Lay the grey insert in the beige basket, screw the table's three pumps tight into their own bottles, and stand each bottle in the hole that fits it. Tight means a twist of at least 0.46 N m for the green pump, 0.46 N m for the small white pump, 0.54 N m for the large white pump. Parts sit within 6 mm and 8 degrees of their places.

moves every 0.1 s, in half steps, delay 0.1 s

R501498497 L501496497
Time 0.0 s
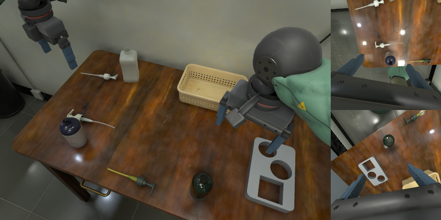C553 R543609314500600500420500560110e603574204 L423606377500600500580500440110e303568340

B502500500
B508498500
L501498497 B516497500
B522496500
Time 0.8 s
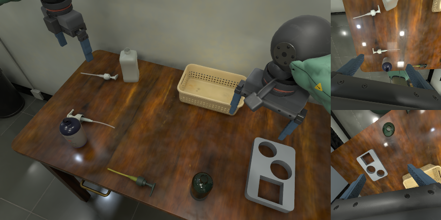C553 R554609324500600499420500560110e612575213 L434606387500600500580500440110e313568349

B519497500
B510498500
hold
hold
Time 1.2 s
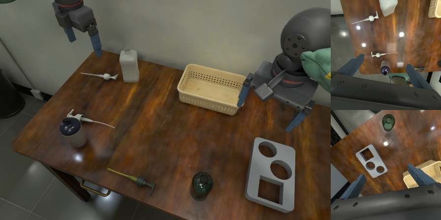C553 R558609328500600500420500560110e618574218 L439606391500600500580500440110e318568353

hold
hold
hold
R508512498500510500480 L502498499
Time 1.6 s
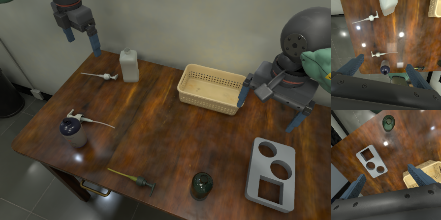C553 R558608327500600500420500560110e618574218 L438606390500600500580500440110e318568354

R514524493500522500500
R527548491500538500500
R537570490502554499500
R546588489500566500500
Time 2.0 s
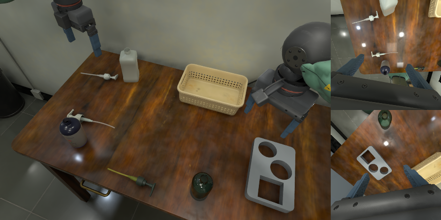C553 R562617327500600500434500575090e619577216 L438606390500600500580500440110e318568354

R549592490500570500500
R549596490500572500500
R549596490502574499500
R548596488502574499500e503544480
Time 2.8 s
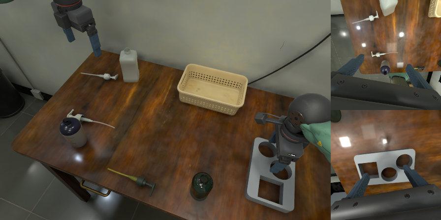C553 R582658324500600499528501596090e622596204 L438606390500600500580500440110e318568353

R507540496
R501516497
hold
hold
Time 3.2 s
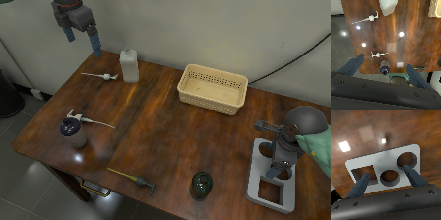C553 R583666324500600500536500593090e622601203 L438606390500600500580500440110e318568353

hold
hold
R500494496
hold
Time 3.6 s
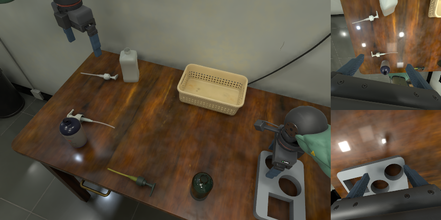C553 R583666324500600500535500594090e622601203 L438606390500600500580500440110e318568353

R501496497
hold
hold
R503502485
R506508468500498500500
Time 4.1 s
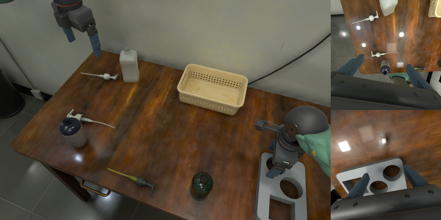C553 R583666324500600500535500594090e622601203 L438606390500600500580500440110e318568353

R511520443499496503500
R511530426499496503500
R512540440500498500500
R507544465500498500496
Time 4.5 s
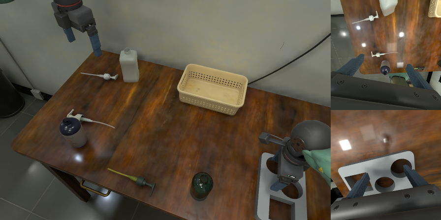C553 R585670313499600500533501594090e624602193 L438606390500600500580500440110e318568354

R502542486
R500536496500500500496
R500518500
R501504497500500500496
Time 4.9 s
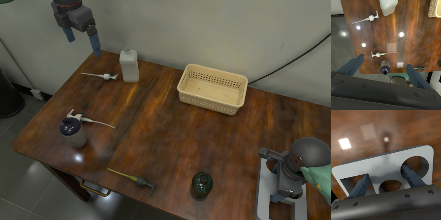C553 R586679309499600500533501595082e624606189 L438606390500600500580500440110e318568353

hold
R501498497500500500496
hold
R499498498500500500496
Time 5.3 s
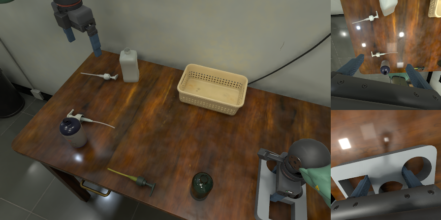C553 R586680309499600500533501595075e624607189 L438606390500600500580500440110e318568353

hold
R501496497
R501484497500500500506e500492509
R500468500e501484511
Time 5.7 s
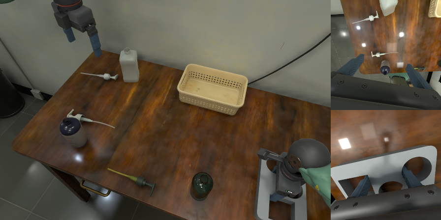C553 R586680309499600499533501595074e624607189 L438606390500600500580500440110e318568353

R495442507502494499500
R490422519500488500500
R481416541500476500500
R472426564500466500500
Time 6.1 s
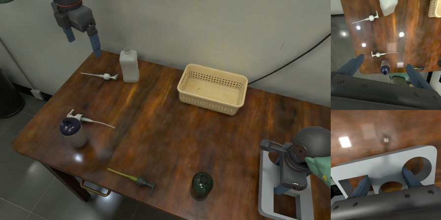C553 R585667312500600500527500596074e624601191 L438606390500600500580500440110e318568353

R465438579500458500500
R464452586500456500500
R459464594500454500500
R459476594502454499500
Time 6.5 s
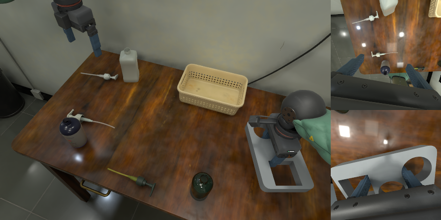C553 R577655330499600499496501600074e621596208 L438606390500600500580500440110e318568354

R457486595502456499500
R457492595502458499500e454494607
R458496596500458500500
R459496595500458500500
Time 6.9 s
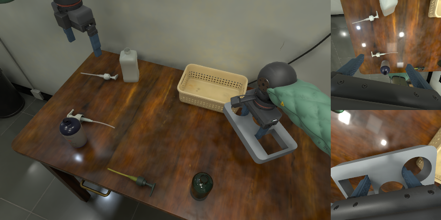C553 R568653351500600499463501593074e613594230 L438606390500600500580500440110e318568353

R457498595503458501500
R459498594503460501500
R458496596502456499500
R458496596502454499500
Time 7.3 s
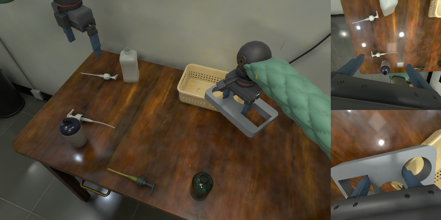C553 R558653372499600499437501577074e601594249 L438606390500600500580500440110e318568354

R458496596502452499500
R458498596502452499500
R460498593502452499500
R466502578502456499500
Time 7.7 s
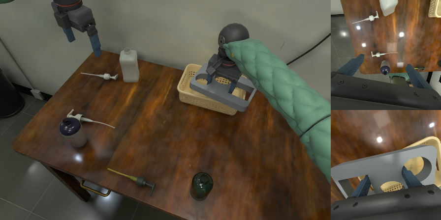C553 R548654393500600498414501550074e584593268 L438606390500600500580500440110e318568354

R478510550502472499500
R494518519502488499500
R502512504
R501502497
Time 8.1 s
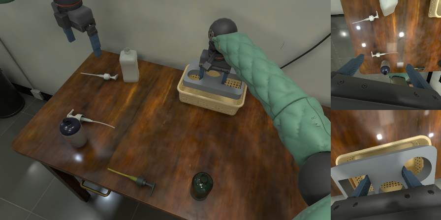C553 R545657402500600499406501534074e572593278 L438606390500600500580500440110e318568354

hold
hold
hold
hold
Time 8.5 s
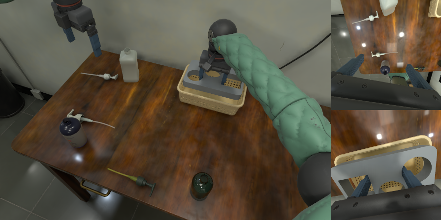C553 R544657403500600499406501534074e572594278 L438606390500600500580500440110e318568354

R501506497502500499500
R501520497
R501542497
R499556498
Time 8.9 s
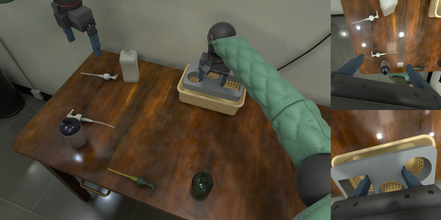C553 R544660403501600499406501534074e572595278 L438606390500600500580500440110e318568354

R499564498
R501558497
R500548496
R503530496
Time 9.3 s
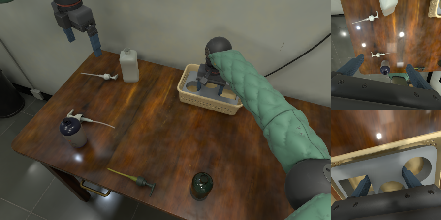C553 R544674403501600499406501534074e570602279 L438606390500600500580500440110e318568354

R501520497
R500516496
R500508496
R501500497
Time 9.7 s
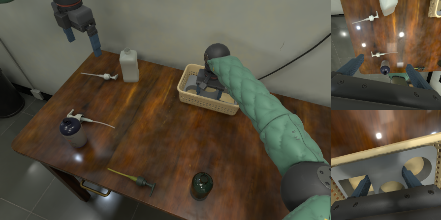C553 R544679403501600500406501534074e569605279 L438606390500600500580500440110e318568354

hold
hold
R501498497500500500510
R501498497500500500508
hold
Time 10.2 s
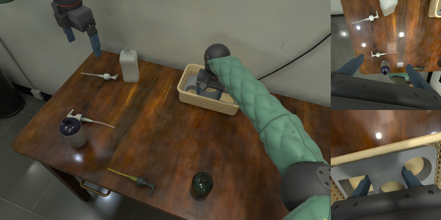C553 R544679403501600500406501534074e569605279 L438606390500600500580500440110e318568354

hold
R500494496500500500505 L502496495500500500460
R498482496 L506502486498504501460
R500466496 L511512474497510504460
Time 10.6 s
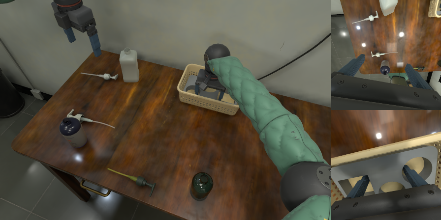C553 R545679403501600499406501534087e569605279 L438606390500600500580500440095e318568354

R501438497 L523528454493520508461
R501416493498502501496 L534540435488528511500
R499408471491506505500 L541548422487534514500
R496416445481510507500 L543552419488536515500e564498537
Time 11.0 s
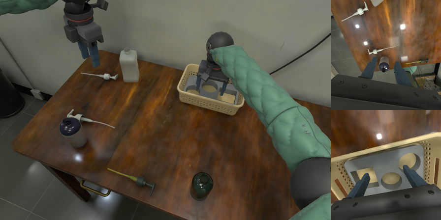C553 R545665402500600498406501535087e571599278 L444613380493600493569500428046e323568357

R496440419471516513500 L546554415489538517500e579496540
R495470399465522518500 L544554416489536517500e584500540
R494492388462524522500 L543554419489536517500e590504539
R494498384460524523500 L543554419491536518500
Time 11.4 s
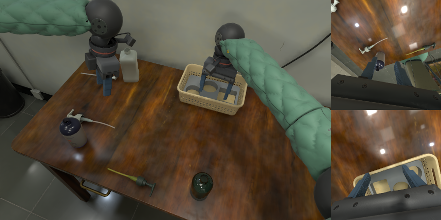C553 R544655384489597478411500547083e578595273 L454626363478597489547500412046e338567365

R492502385459522526500e533516465 L543554417494536519500
R491504387462522527500e537494463 L542552420494536519500
R492504385463524528500e541512454 L543554417494536519500
R493508387464524530500e542542442 L543552419497536520500
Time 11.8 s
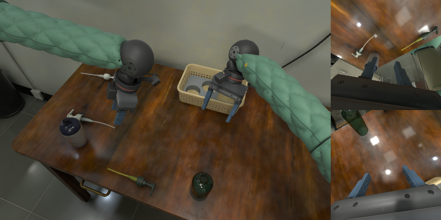C553 R543656360467584456420501561083e589597263 L463638346462592492521500402046e359568372

R493514387466524534500e543562435 L543554419499536519500e641502519
R493518387467524533500 L544552421500536518500e650486510
R494518388468524534500 L543550421501536520500e651496505
R492518394471522535500 L541550422503534519500e651512496
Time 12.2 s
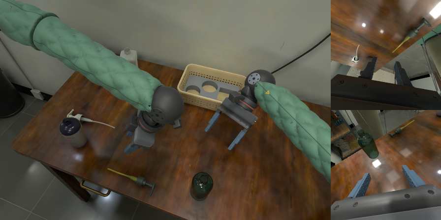C553 R542659337442562446432500573083e601606246 L473650329448586503494500400046e387567377

R491520401475520534500 L538548426502532517500e656490484
R493516409477518530500 L536544434504530516500e646492478
R495510435484514522500 L525528453504522512500e606508479
R496510457489510514500 L515522468501514506500e562518488
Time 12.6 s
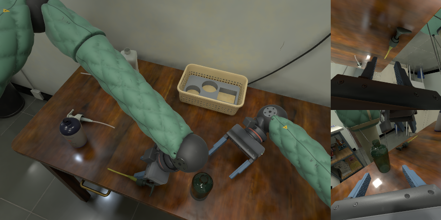C553 R541663317424537447443500582083e609617227 L481660315440578518471500404046e419565375

R495500482495504507500 L505506488501506502500e527512495
L498502496e509508500
hold
hold
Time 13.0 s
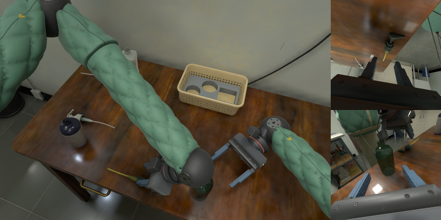C553 R541664314421531448445500584083e611621221 L483662312439576522467500406046e428567373

hold
hold
R497498499 L497496499
R496498500 L497494499
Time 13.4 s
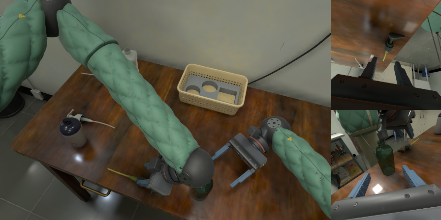C553 R541664314420531448445500584083e611621221 L483662312439576522467500406046e428567373

hold
hold
hold
R487504493 L493508499
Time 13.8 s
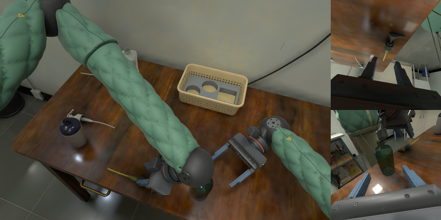C553 R541664314421531448445500584083e611621221 L483662312439576522467500406046e428567373

R473510487 L489520501
R457516477 L481538503500502500500
R447520471 L478550505
R445516468 L481552503
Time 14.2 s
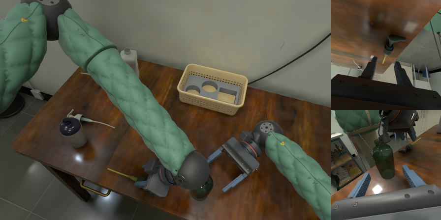C553 R534667310421531448445500584083e611623219 L480668313439576522466500406046e427570373

R449508468498500501494e495518496 L489546501500502500494
R459502474e498510496 L496534500
R470500482e496508502 L497524499499500498493
R483498489502500499494 L499512498
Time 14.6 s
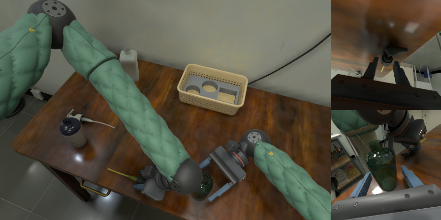C553 R525670304420531448445501584077e611626217 L478677313439576522465500406035e427576374

L500502500500500500494
R497498499500500500494
L497498499500500500494
R497498499500500500494
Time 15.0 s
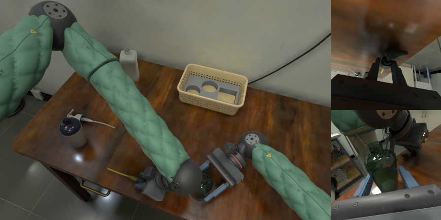C553 R523670303421531448445500584065e611626216 L478678313439576522466500406027e427578374

hold
R499496498500500500494
L499498498500500500494
R498496501500500500494
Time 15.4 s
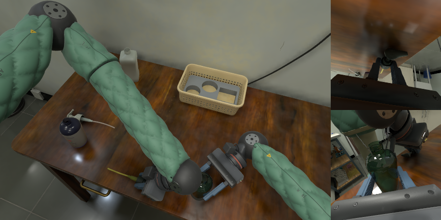C553 R523670303420531448445500584056e611627216 L478678313440577522466500406027e427578374

R498498501
R497498499500500500494
L498496501
L498484501
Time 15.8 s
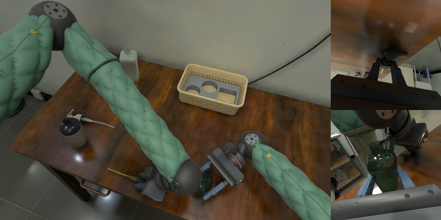C553 R523670303420531448445500584055e611627216 L478678313439576522466500406027e427578374

L499468498499500498500
L507442496497498490500e480468501
L520422494493498481500e463454506
L540412490486496464500e436458511
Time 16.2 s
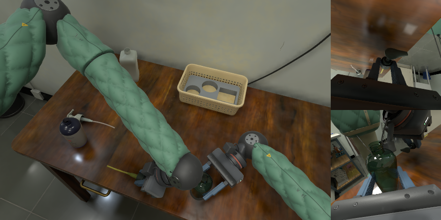C553 R523670303420531448445500584055e611627216 L480670313443580520466500406027e425573374

L554412488482492448500e414470513
L565414486478492437500e399484514
L571414485477492433500e396494512
L571416485478492432500
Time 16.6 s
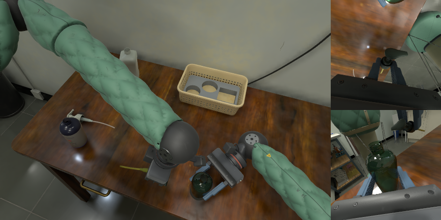C553 R523669303420531448445500584055e611627216 L492651311477597507471500404027e408565376

L573416485480490431500
L573412485480490431500
L574412486481492429500
L573414485484492430500e437538501
